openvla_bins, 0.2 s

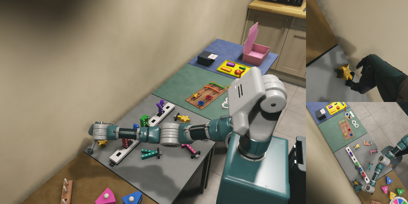R -275 186 1329, 30 35 89, -86 -31 41, 29, tips 15 16 124, 15 78 125, 6 44 74, -10 41 66, -22 39 59. Base. Camera 1045, -4 -76 -64

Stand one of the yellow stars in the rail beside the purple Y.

128 130 130 128 128 128 78 128 128 128 128 128 128 128 128 128 128 128 128 128 128 128 128 128 128
